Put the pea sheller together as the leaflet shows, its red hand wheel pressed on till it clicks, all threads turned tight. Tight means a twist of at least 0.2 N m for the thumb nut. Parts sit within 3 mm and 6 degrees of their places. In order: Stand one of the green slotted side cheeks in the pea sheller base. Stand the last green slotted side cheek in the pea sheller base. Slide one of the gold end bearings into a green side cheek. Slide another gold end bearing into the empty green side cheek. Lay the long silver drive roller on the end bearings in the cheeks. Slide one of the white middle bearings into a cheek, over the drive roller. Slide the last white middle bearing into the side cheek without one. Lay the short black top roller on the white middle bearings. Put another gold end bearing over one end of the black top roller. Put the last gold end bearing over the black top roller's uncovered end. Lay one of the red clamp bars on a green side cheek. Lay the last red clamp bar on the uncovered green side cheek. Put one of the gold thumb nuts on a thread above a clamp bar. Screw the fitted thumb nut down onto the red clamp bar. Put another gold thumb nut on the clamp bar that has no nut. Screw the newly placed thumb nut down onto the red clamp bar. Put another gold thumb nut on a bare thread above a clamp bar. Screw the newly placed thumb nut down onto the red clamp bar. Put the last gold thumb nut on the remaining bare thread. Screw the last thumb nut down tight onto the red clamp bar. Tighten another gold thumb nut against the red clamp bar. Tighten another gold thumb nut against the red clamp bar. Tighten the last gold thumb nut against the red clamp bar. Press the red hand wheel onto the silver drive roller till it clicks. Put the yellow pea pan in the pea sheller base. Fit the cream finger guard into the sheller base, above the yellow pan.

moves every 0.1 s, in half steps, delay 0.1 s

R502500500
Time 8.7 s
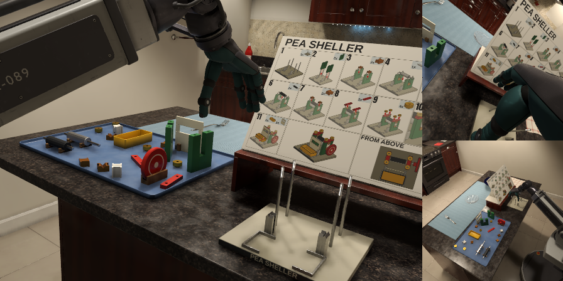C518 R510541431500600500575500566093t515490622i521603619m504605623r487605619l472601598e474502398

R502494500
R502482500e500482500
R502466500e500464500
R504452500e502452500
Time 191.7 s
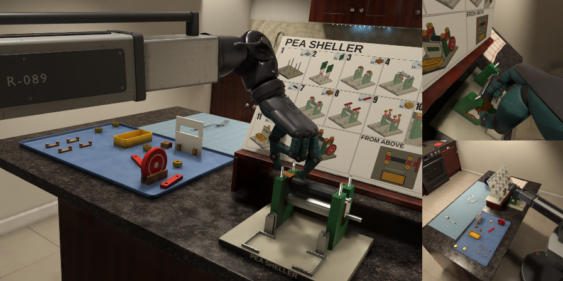C518 R543565420498600498582500442037t515521622i524573623m507574623r491532578l482532570e499517420

R481448540496472502500
R469448561494464502500
R456450578494462502500
R451454588494462502500
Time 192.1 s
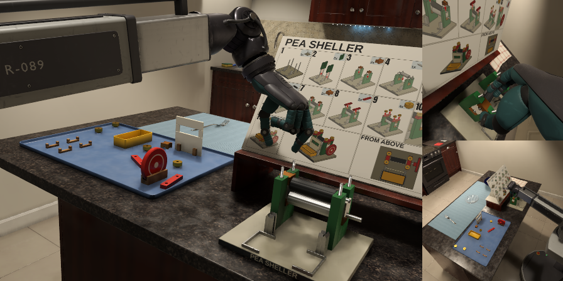C518 R538554429497600494592500460038t515521622i524574623m507574623r491532578l482532570e494509423

R449458592494462502500
R447462594496462500500
R447466594496464500500
R445468597496466500500
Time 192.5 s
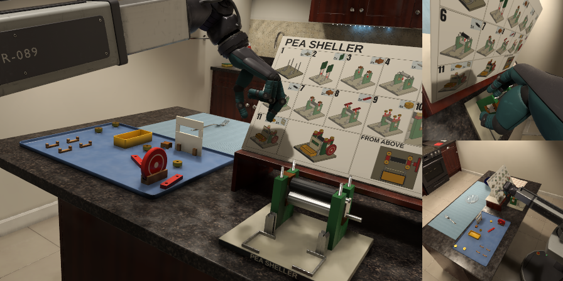C518 R527545448499599489599499486038t515521622i524574623m507574623r491532578l482532570e484501435

R445472597496466502500
R445478595496466502500
R447480596496466500500
R445484599496464498500
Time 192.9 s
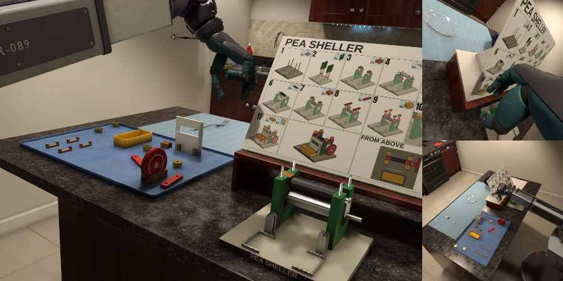C518 R515539468502599485599500511038t515521622i524574623m507574623r491532578l482532570e474496448

R443488599496464498500
R443492597496466500500
R445496599496466500500
R445504597496464498500
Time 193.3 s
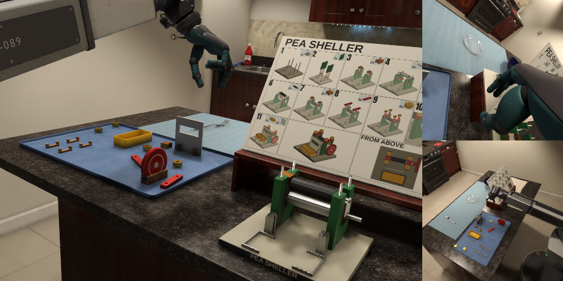C518 R503537489507598482594500535038t515521622i524574623m507574623r491532578l482532570e464494462

R443512597496464498500
R443518597496464498500
R447526594498464498500
R449538590498464498500
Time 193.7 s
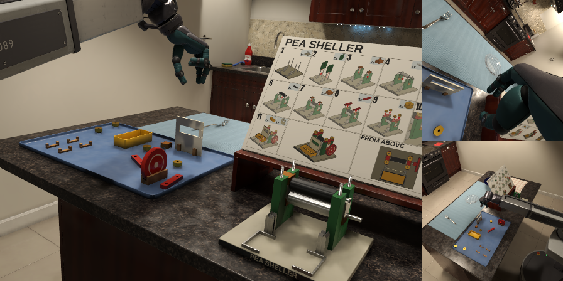C518 R491539509514597480581500558038t515521622i524574623m507574623r491532578l482532570e454495476

R450552584498466498500
R454566578498466496500
R461578567498468496500
R468592557498470498500
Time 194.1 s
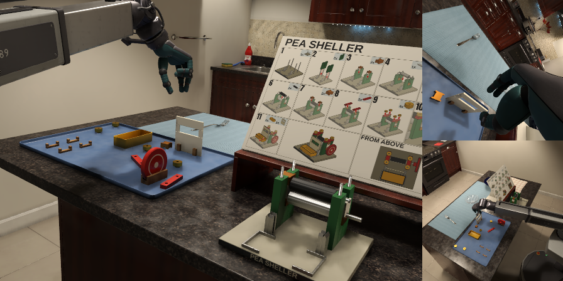C518 R480551527521596482564500577038t515521622i524574623m507574623r491532578l482532570e447503487

R475602542500474498500
R484606527500480498500
R493608515500484498500
R498596506500488500500
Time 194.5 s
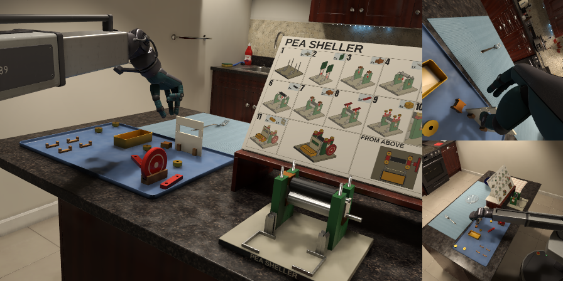C518 R475571535526595484550501586038t515521622i524574623m507574623r491532578l482532570e443521493

R500572500
R502544498
R502520498
hold
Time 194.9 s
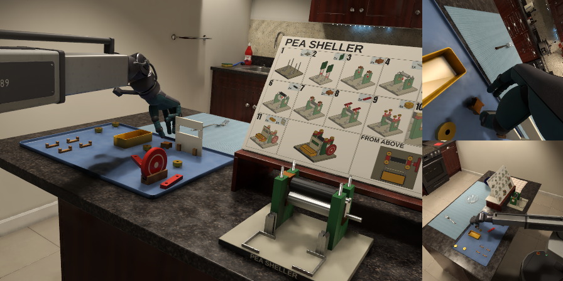C518 R475585536527595485547501588038t515521622i524574623m507574623r491532578l482532570e444534493

hold
R504516498502500502500
R506532498
R506540498
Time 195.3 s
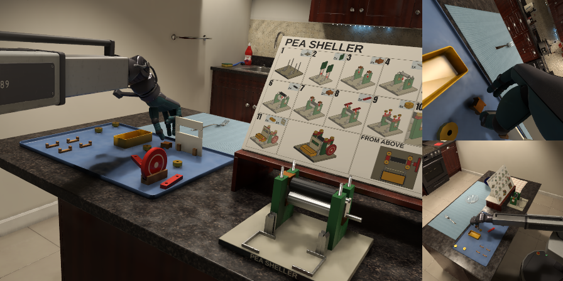C518 R475587536526595486547500588038t515521622i524574623m507574623r491532578l482532570e444536493

R502534498
R502520498
hold
Rl501500501
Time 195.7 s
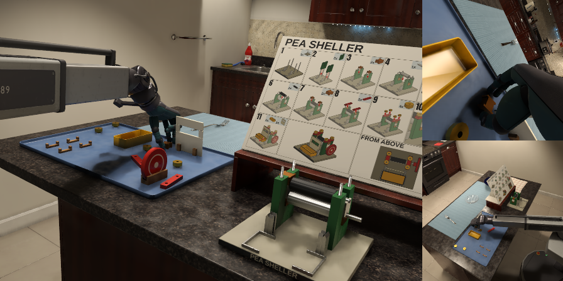C518 R475593536526595486547500588038t515521622i524574623m507574623r491532578l482532570e444542493

hold
Rt500502500i500497500m500498500
Rt500505500i500494500m500495500
Rm500495500
Rt500504500i500493500m500495500
Rt500501500i500493500m500495500
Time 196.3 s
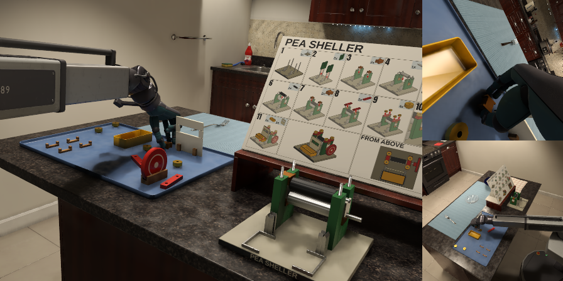C518 R475593535526595486547500588030t515525622i524569623m507570623r491532579l482532571e444542492

Rt500499500i500492499m500495500
Ri500492499m500495500
Rm500495500
Rt500499500m500495500
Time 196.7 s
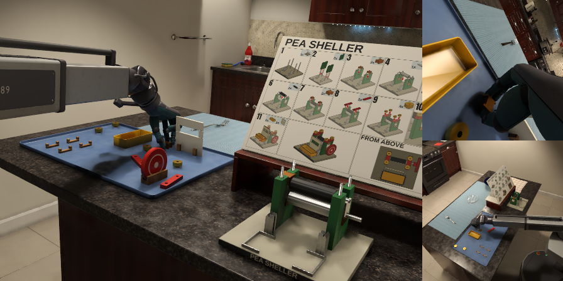C518 R475593535526595486547500588023t515524622i524561623m507563623r491532579l482532571e444542493

Ri499502500m500495500
Rm500494500
Rt501506499i499497499m500497499
Rt502518495i499490497m499493496r500499496l500500498
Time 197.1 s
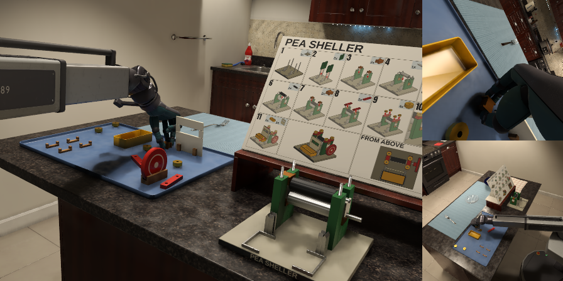C518 R475593535526595486547500588022t515523622i523562623m507559624r491532579l482532571e444542493

Rt503528491i498485496m499489494l501499496
Rt503529489i498486496m499486493r500499496
Rr500499496l502499496
Rt502525491i498488496m498488494r500499496l501499496
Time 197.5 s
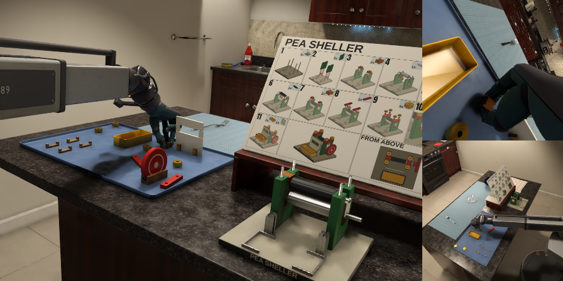C518 R475593535526595486547500588017t515526622i524558622m507558623r492531575l483531567e444542492

Rt502520493i498491497m498491495r500499496l501499496
Rr500499496l501499496
Rr500499496l501498501
Rt502521493l500498502
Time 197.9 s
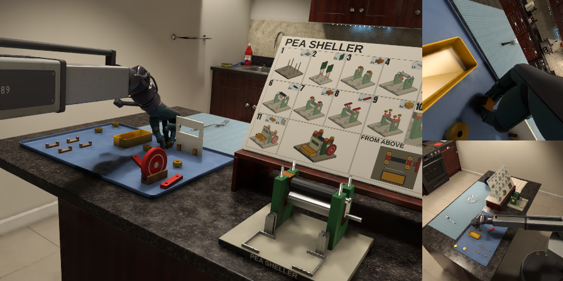C518 R475593535526596486547500588018t515526622i523558622m506558622r492529571l484530561e444542492

hold
Rl500500505
Rl500501506
Rm499491496l500502506
hold
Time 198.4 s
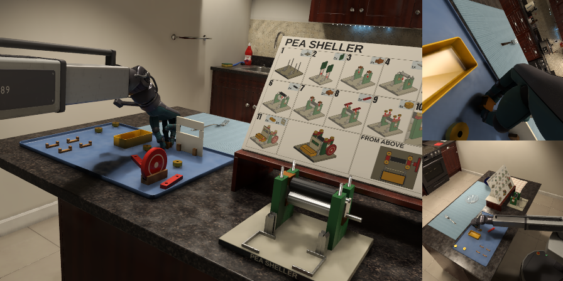C518 R475593535526596486547500588018t515526622i523558622m506558622r492529570l482528566e444542492

Rl501501498
hold
hold
R502478500
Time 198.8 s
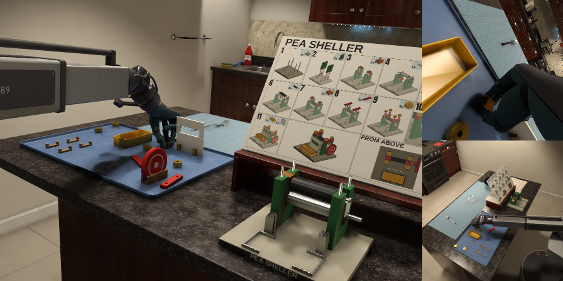C518 R475593535526596486547500588018t515526622i523558622m506559622r492529569l482529565e444542492

R502454500
R502434498
R504420498500502500500
R508406493500508502500
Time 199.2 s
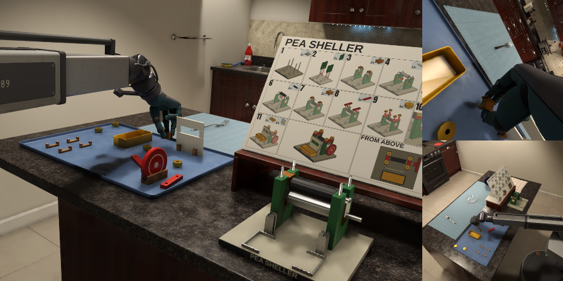C518 R475583535526596486547500588018t514526622i523558622m505559622r492529568l482529565e444535492

R511394489500512502500
R517388481498516502500
R522390472498518502500
R529394462498520502500
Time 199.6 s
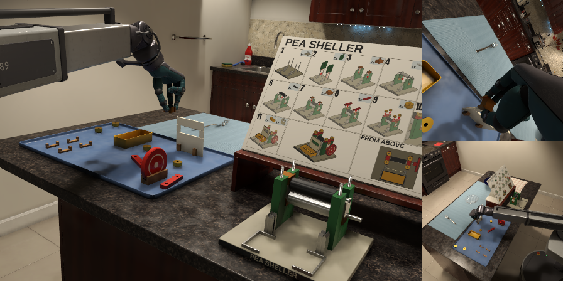C518 R477561532523596484555501584018t514526622i523558622m505559622r492529568l482529565e445516492

R534398453498522502500
R540404447498524502500
R546408440498524504500
R549414434498524504500
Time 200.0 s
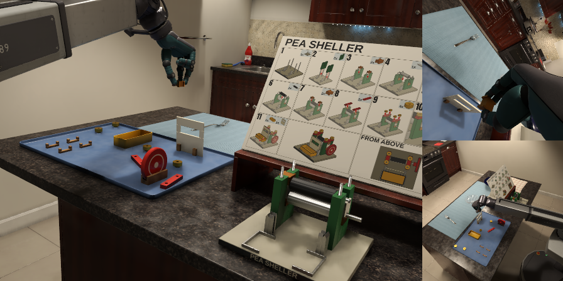C518 R484540522519596480567503574018t514526622i523558622m505559622r492529568l482529565e449498487

R553420430498524504500
R554426426498526502500
R558430423498528502500
R560436419496528504500
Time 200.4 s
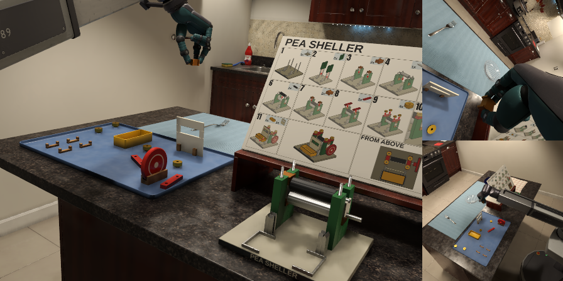C518 R494524507512597477579505561018t514526622i523558622m505559622r492529568l482529565e457483479

R562442417498528504500
R563448413498528504500
R565452411498528504500
R567456411498528504500
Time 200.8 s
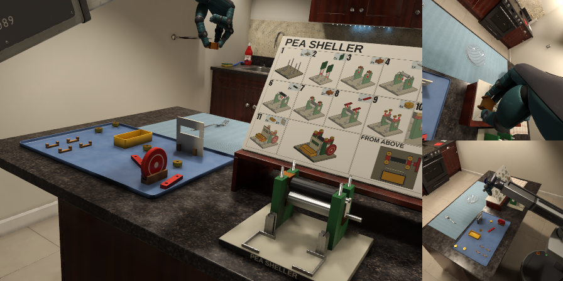C518 R506512490504597475590508544018t514526622i523558622m505559622r492529568l482529565e467471469

R567462409498528504500
R567468407498530504500
R569474404500530504500
R571478402500530504500
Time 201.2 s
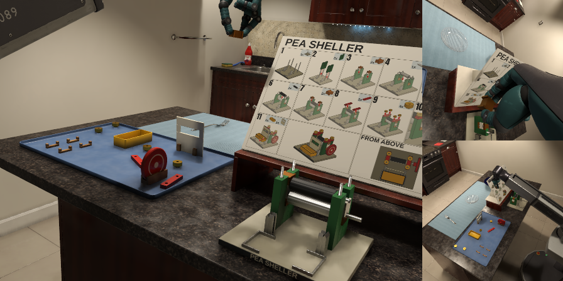C518 R519504471496597475596511524018t514526622i523558622m505559622r492529568l482529565e480464457

R571484404500530504500
R571492404500530502500
R571500402500530502500
R569508402500530504500
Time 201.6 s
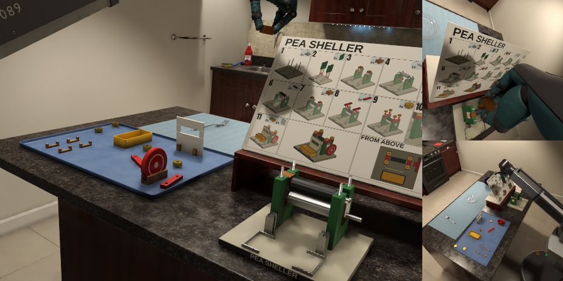C518 R533502451488597478599513503018t514526622i523558622m505559622r492529568l482529565e494460444

R569514402500530504500
R569524404500530504500
R565536407500532504500
R563548411500530502500
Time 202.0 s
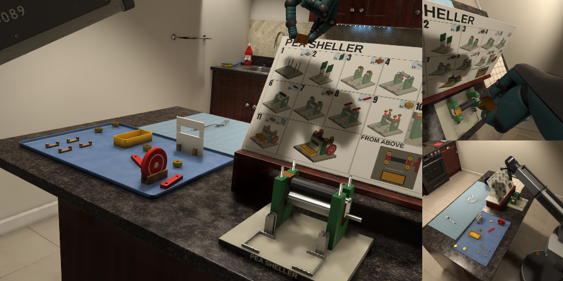C518 R546505431480596483597516482018t514526622i523558622m505559622r492529568l482529565e508462430

R560558417502528502500
R554570424502528502500
R547578430502528502500
R542590441502524502500
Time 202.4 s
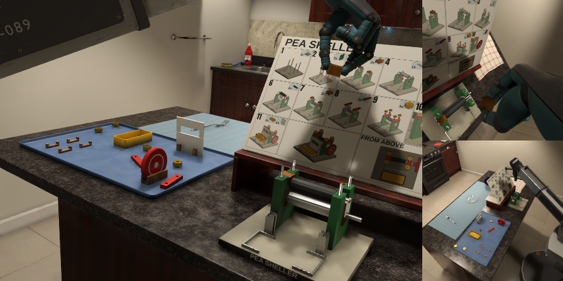C518 R558519414475596489590519462018t514526622i523558622m505559622r492529568l482529565e522471418

R534598451502522502500
R527606460500520500500
R522608470500518500500
R514610479500514500500
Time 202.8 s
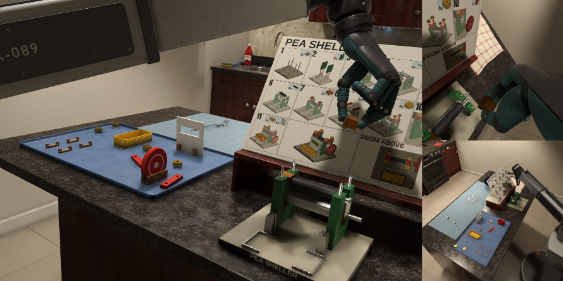C518 R564539405473596494583521449018t514526622i523558622m505559622r492529568l482529565e530489410

R511608487502512500500
R506586494502508500500
R502558498500504500500
R500528500500502500500
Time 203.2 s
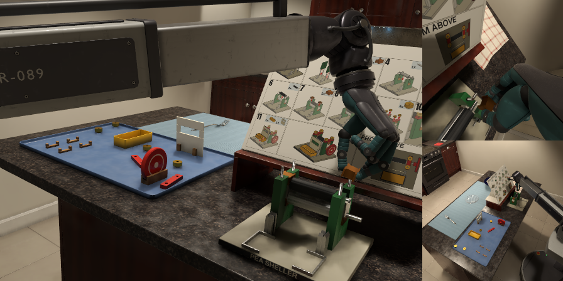C518 R566560402472596498579522443018t514526622i523558622m505559622r492529568l482529565e533507407

R500510500
hold
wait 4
R500498502
hold
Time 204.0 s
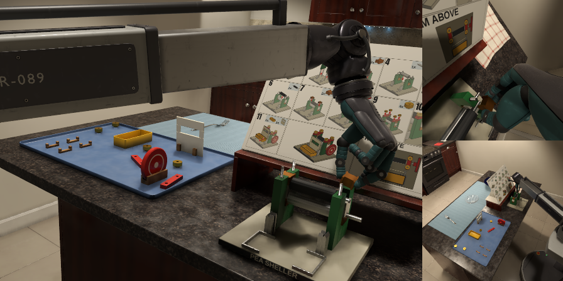C518 R566562402472596498579522442018t514526622i523558622m505559622r492529568l482529565e533510407

hold
hold
R500502500502502498500
R500504500504506496500
R498504500506506496500
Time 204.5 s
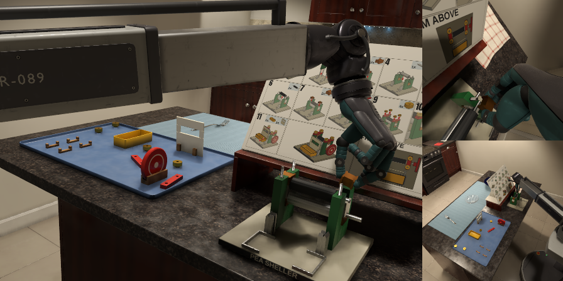C518 R566562403473596499578521442018t514526622i523558622m505559622r492529568l482529565e533510407

R498504500506506498500
R500506500
R502508500
R502508500
